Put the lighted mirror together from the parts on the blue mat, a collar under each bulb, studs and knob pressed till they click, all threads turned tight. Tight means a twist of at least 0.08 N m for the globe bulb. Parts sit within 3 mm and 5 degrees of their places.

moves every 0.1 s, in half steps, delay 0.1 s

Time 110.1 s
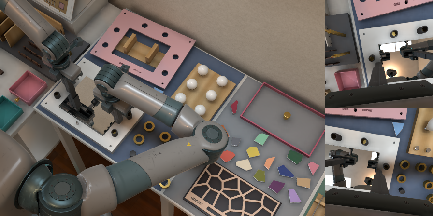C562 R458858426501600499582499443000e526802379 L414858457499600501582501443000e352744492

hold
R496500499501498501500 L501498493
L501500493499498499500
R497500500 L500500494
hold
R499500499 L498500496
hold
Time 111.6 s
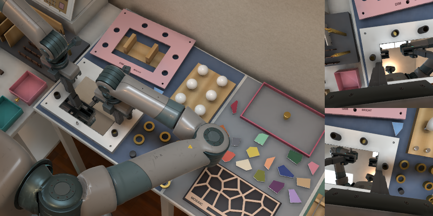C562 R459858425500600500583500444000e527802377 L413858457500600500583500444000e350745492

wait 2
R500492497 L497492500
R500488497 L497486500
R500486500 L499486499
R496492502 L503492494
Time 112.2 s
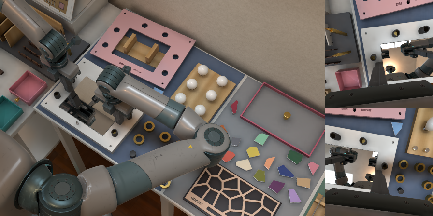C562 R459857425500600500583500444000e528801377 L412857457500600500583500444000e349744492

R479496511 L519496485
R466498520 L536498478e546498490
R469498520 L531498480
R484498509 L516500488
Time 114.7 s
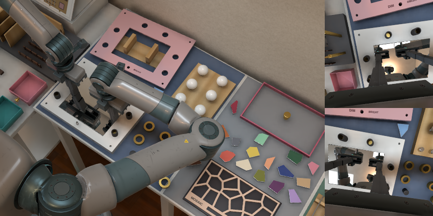C562 R454857428500600501583500444000e524802382 L418858454500600500583500444000e357744491

R493504499 L493504499
L496500502
R497500503 L497500503
R499500504 L499500504
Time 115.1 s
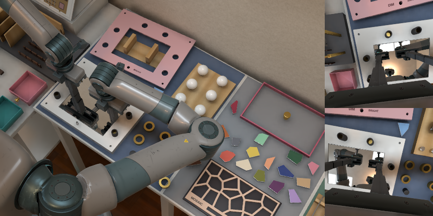C562 R454858428500600500583500444000e524803383 L417858454500600500583500444000e356745491

hold
R500500503 L501500501
R501500499 L501500499
hold
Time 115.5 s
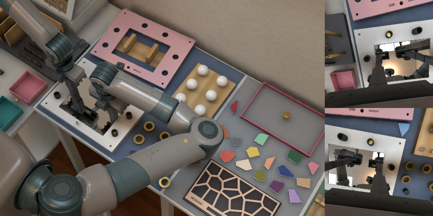C562 R454858428500600500583500444000e524802383 L417858454500600500583500444000e356745491

hold
R509468508 L509474514
R522440523500498500500e512436508 L519450533500498500500
R544436553e515418508 L533448562
R565458577500496500500e514432502 L543466584500496500500
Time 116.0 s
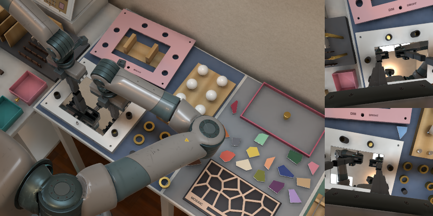C562 R457852431500600500583500444000e526794384 L420853458500600500583500445000e354742491

R579482595500496500500 L552484601
R586494602500496500500 L554494608501496499500e512524505
R586498602501496499500 L555496609501496499500e520526505
R586498602501496499540 L554498608501496499540e527528503
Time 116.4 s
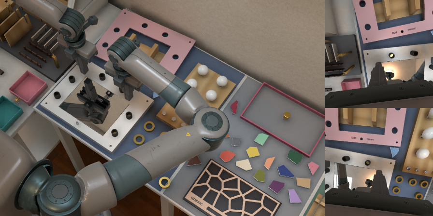C562 R469849446499600499584500446000e526789384 L428850474500600499584500446000e354744491

R586500599501496499540 L554498608501496499540
R586500602501496499540 L554498608503496500540
R586502602501496499540 L554500608503498500540
R585502603504496498533 L555500606503498500537e558544493
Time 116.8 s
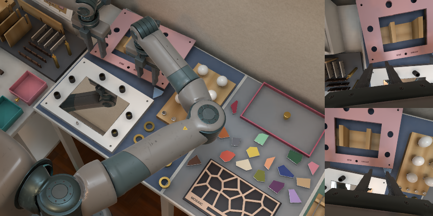C562 R485849464499600499586500448049e523787389 L438850494500600499586500448045e359749492

R585506600 L554504605501496499500e563550489
R579514595503496497500 L551510599e570554485
R562528572 L538522577
R539536549 L524528551
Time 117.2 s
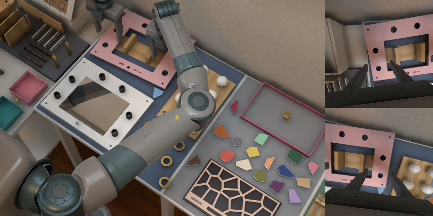C562 R500850482499600499587501450082e516786399 L448851513499600499587500450082e369757490

R518528522 L511522523
R505514507
hold
hold
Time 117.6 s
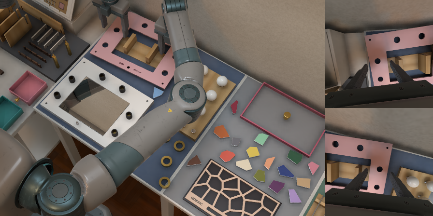C562 R506855489500600499587500451082e512787404 L451855520500600499587500450082e375763489

hold
hold
hold
R496506499 L499508499
R496514499 L499516499
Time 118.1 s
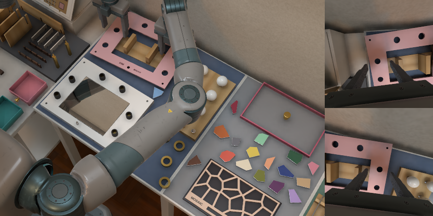C562 R506855489500600500587500451082e512787403 L451855520500600500587500450082e375763489

R496518499 L499522499
R499516499 L499518499
L499510499
R499504499 L499504499
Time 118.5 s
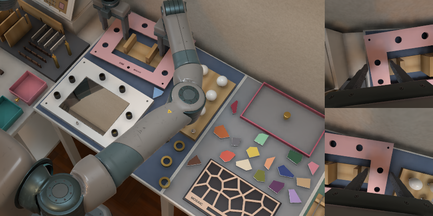C562 R505859489500600500587500451082e511789404 L451859520500600500587500450082e375765489

hold
hold
hold
R497498497500500500478 L500498497500498500478
hold
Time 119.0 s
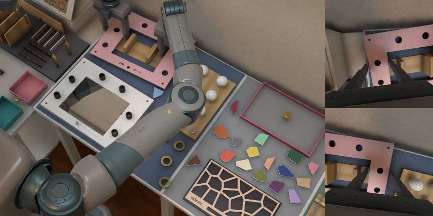C562 R505859489500600500587500451082e511790404 L451859520500600500587500450082e375766489

hold
hold
R497484497 L499482499500500500500
R497458497500502500500 L499458499
R494436492 L497436495501502499500e499466499
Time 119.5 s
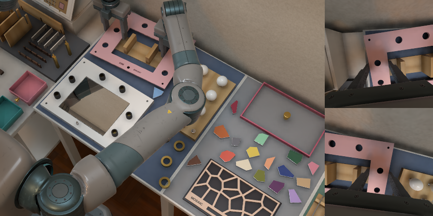C562 R505859489500600500587500451070e511789404 L451859520500600500587500450070e375766489

R486428480500502500500 L491430484e486458501
R472442459500504500500e526474477 L475442465500502500500e472454504
R454462435 L460460440500504500500e452458511
R441482413500504500500 L446480419500504500500e443458513
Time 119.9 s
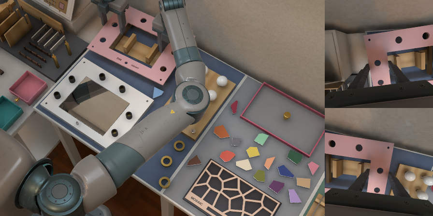C562 R503848486500600500586500449070e515784401 L450848518500600500586500449070e371758489

R432492399500504500500 L438492407500504500500e437466513
R428498392499504501500 L434498400497504500500e440468510
R426502391499504501500 L431502398497504500500e445472507
R425502392499504501500 L431502398497504500500e451474504
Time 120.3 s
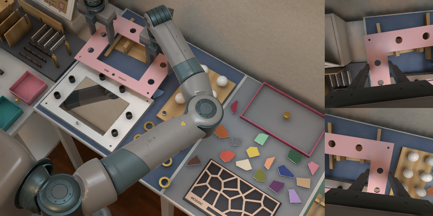C562 R492846469501600501585500447070e523785390 L439846502500600502585501447070e359749492

R425502392499504501500 L431502398497504500500e455478502
R425502392499504501500 L432500399496504502500e458480502
R426502394499504501500 L432500399496504502500e465482501
R428506392499504501500 L434504400496504502500e470486500
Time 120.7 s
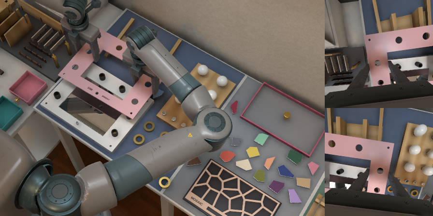C562 R479847450501600500583500445070e528787381 L427847485500600502583501445070e350743492

R429510396500504500500 L437510403497506500500e477492501
R440518411500504500500 L446518417e487502502
R458526439 L461526441e496512504
R476526467 L477526466e500516506
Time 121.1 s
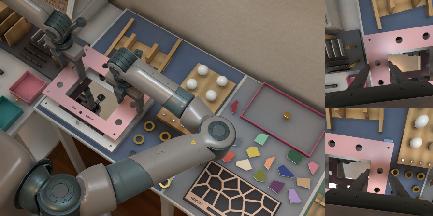C562 R466849430501600500582500442070e530791376 L415849466500600502582501443070e346740492

R489516488
hold
L498498496497500500500
R497498497
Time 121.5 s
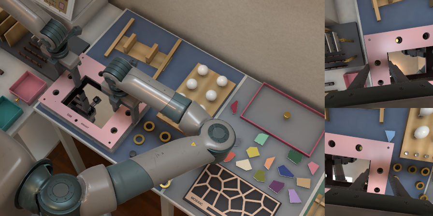C562 R464852428500600499582500442070e530792376 L413852464500600501582501442070e346741492

R499498499
L500498497
hold
R500500500 L500500497
R500504500 L500504497
R500508500 L500508497
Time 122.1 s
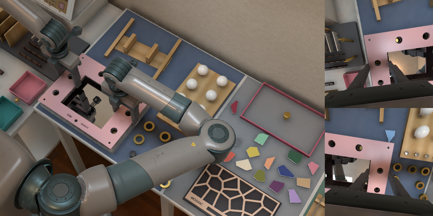C562 R464852428500600499582500442070e530792376 L413852464500600501582501442070e346741492

R499508499 L500508497
R497508500 L499508499
R497508500 L499508499
R497510500 L499508499
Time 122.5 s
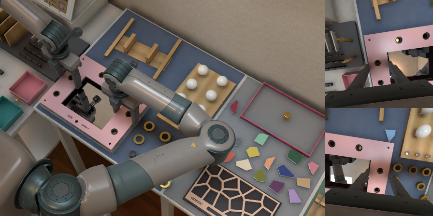C562 R464854427500600499582500442070e530794376 L413854464500600501582501442070e347743492

R499510499 L500508497
R499510499 L500508497
R499508499 L500508497
R499508499 L500510497
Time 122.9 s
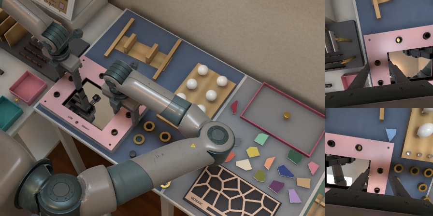C562 R464856428500600500582500442070e530795375 L413856464500600501582501442070e348745493

R497508500 L499510499
R497508500 L499508499
hold
hold
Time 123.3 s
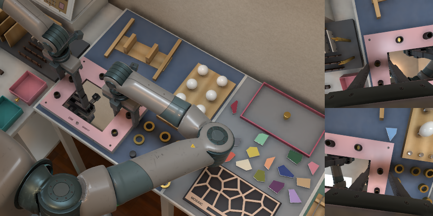C562 R464858428500600499582500442070e530796375 L413858464500600501582501442070e348746493

L500500497
hold
hold
L499498499500500500500
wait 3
R499500499500500500516 L499498499500500500516
hold
hold
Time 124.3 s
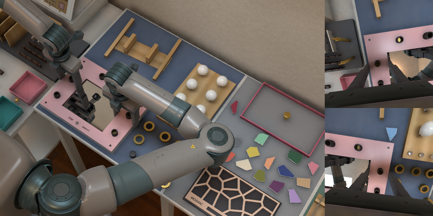C562 R464858428500600500582500442074e530796375 L413858464499600500582501442074e348746493

hold
R500488500 L501488499
R501462499 L503460497499500499500
R513438501 L518438498
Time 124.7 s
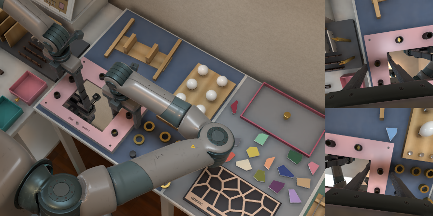C562 R464857428500600500582500442086e530796375 L414857464499600500582501442086e348746493

R537428504 L554438497
R564434509 L586458497
R587450511 L610482497e595502481
R598464513 L617498498e604512477
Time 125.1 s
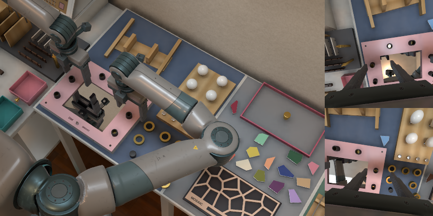C562 R474845429500600500582500442086e534787370 L427848464500600499582500442086e356741490

R600472514 L617502498
R598474513501500499460 L615504498501500499460
R596476513501500499460 L610504497501500499460
R584480511501500499460 L598504499501500499460
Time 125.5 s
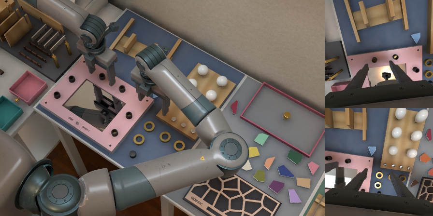C562 R490841432499600500582500442069e537785363 L445848464499600500582501442063e370744487

R564484509501500499475 L576504499501500499481
R540488506 L548502500
R519492503 L523500499
hold
